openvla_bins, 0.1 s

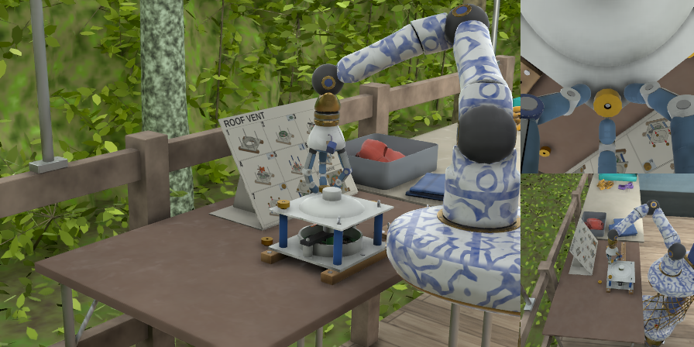R 154 28 1820, 0 96 28, -89 -13 44, 39, tips 0 -27 146, 24 14 147, -24 14 146. Base. Camera 665, 0 -96 -27

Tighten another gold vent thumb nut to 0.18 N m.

128 128 128 128 88 117 70 128 128 128 128 128 128 128 128 128 128 128 128
